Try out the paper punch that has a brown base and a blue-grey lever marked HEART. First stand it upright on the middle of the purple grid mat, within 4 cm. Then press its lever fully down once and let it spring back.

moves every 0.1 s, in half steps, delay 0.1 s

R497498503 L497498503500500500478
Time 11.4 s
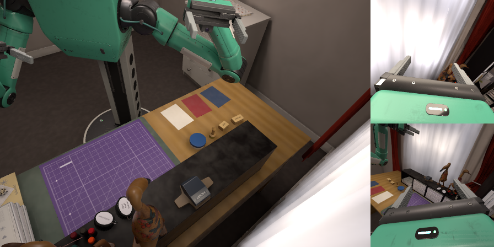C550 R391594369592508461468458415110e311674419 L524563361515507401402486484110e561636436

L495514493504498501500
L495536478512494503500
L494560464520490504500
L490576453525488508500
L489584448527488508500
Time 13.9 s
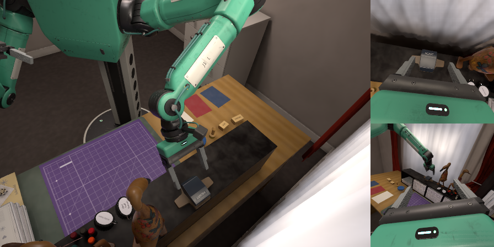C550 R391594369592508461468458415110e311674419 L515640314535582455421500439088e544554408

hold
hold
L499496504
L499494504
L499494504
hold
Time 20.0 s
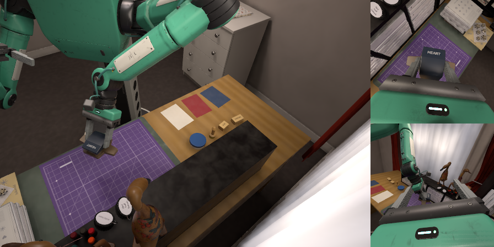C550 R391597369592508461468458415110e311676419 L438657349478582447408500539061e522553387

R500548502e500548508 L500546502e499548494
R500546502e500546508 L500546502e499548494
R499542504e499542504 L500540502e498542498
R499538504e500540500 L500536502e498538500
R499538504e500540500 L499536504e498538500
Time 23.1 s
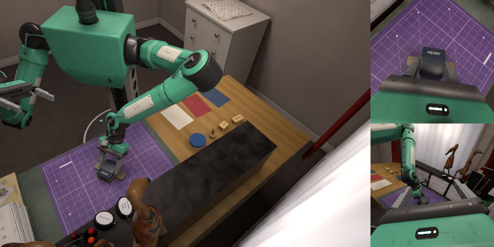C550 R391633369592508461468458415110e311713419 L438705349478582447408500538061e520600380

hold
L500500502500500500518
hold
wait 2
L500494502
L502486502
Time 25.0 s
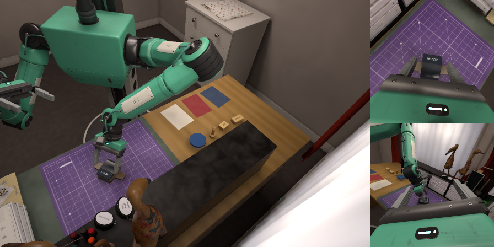C550 R391633369592508461468458415110e311713419 L437696347478582447408500538079e520593384

L500498502500500500460
L500498502500500500460
L500498502498500500466
hold
hold
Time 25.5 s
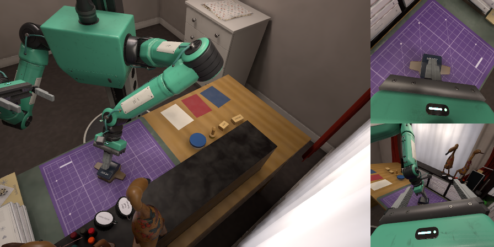C550 R391633369592508461468458415110e311713419 L437696347478582447408501538000e520593384

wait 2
L500502502
L500508502
L500516500
L502520502
L502520502
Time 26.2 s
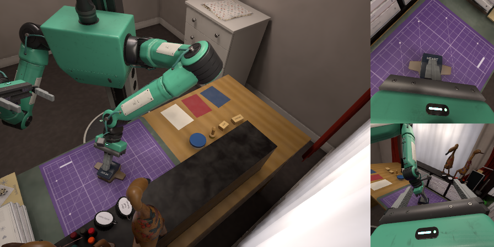C550 R391633369592508461468458415110e311713419 L437699347478582447408501538000e520594383

L500522502
L502530502
L501534504
L501536504
L501538504
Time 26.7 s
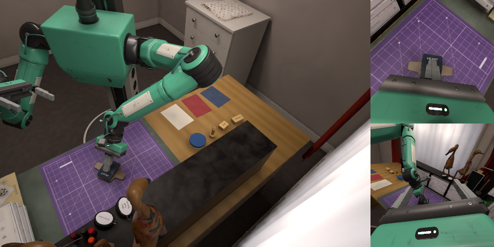C550 R390633369592508461468458415110e311713419 L437700346478580444408501538000e520597381

L501540504508500500500
hold
hold
L501528504
L501516504e495500497
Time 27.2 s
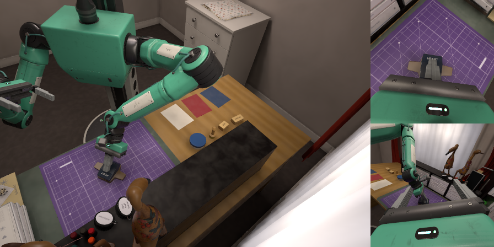C550 R390633369592508461468458415110e311713419 L437700346477580444408501538000e520598381

L501500504e496494501
L501484504
L500476502
L500470502e507486514
L499478504e510498508
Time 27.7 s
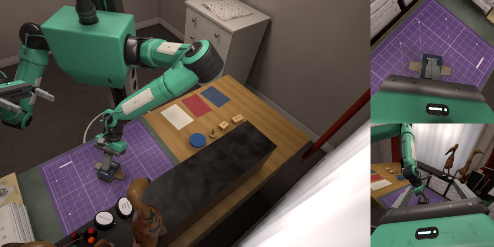C550 R391633368592508461468458415110e311713419 L437696346478582447408500539000e520594384

L500490502e504502501
hold
hold
hold
hold
L506464518500500500540
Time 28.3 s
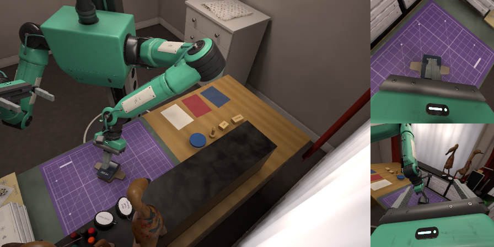C550 R391633369592508461468458415110e311713419 L437695347478582447408500539000e522593385

L513432532500500500540e530466548
L515422536500500500540e546480553
L513430532500498500540e537482547
L509440525500498500540e522476542
L506454520500500498539e513478534
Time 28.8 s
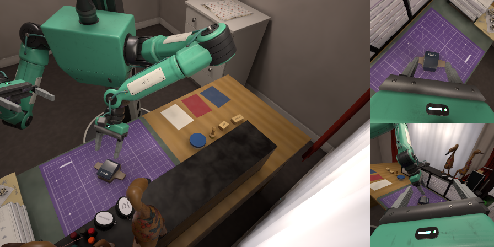C550 R391633369592508461468458415110e311713419 L440678354478582447407500538081e530587396

L503474513e506488518
L501490506500500500500e501496504
hold
hold
hold
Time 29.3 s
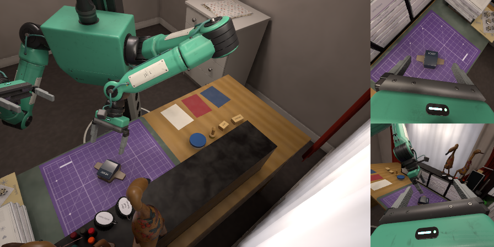C550 R391633369592508461468458415110e311713419 L441673356478582447408500538110e532584401

hold
hold
hold
hold
hold
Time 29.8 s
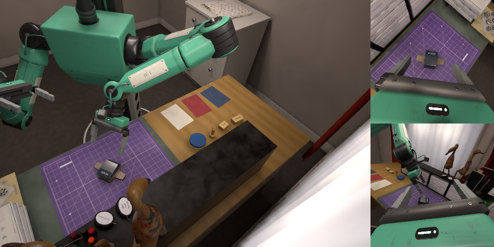C550 R391633369592508461468458415110e311713419 L441673356478582447408500538110e532584401

done
